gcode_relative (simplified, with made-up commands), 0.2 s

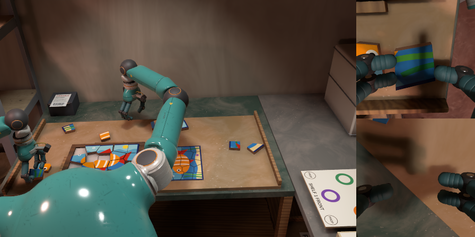R 658 -310 57, 1 1 -100, -52 85 0, 49, tips 0 -34 131, 12 32 132, -12 33 132. L 421 119 61, -1 -1 -100, -90 43 0, 40, tips 0 29 130, 12 -28 130, -12 -28 130. Base. Camera -664 -51 900, 79 -28 -55, -36 -93 -4

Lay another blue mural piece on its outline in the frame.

T1 G91 G1 X0.0 Y0.0 Z0.0 A0.0 B0.0 C0.0 S48.8
T2 G91 G1 X0.0 Y0.0 Z0.0 A0.0 B0.0 C0.0 S25.6
M100 (base) -0.5 -2.0 -2.0
